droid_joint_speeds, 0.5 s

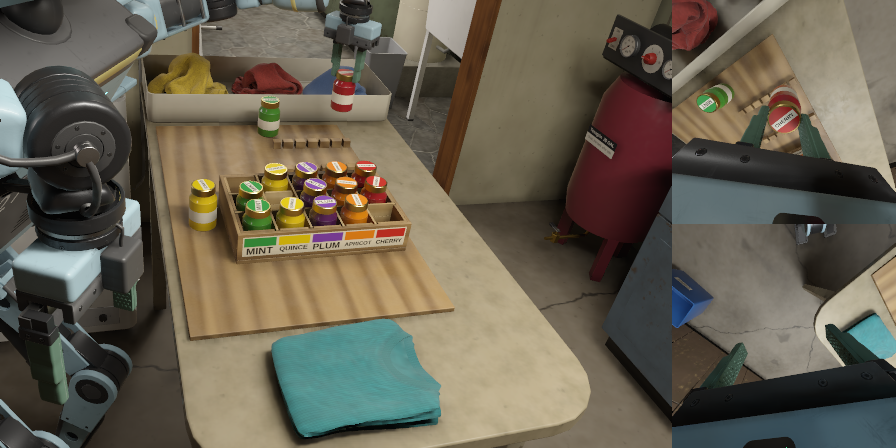R joints 17 122 31 124 124 -84 45, 379 -324 1040, 0 0 -100, 0 100 0, 110. L joints 114 84 -67 77 85 -105 -113, 426 651 961, 0 1 -100, 96 -26 0, 42. Torso joints 355. Base. Camera 625 -697 1470, -10 83 -55, 97 21 13

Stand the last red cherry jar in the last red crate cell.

[0.00, 0.00, 0.00, 0.00, 0.00, 0.00, 0.00, 0.00, 0.14, -0.28, -0.12, 0.33, 0.09, -0.04, 0.63, 0.69, 0.000, 0.000, 0.000, 0.000]
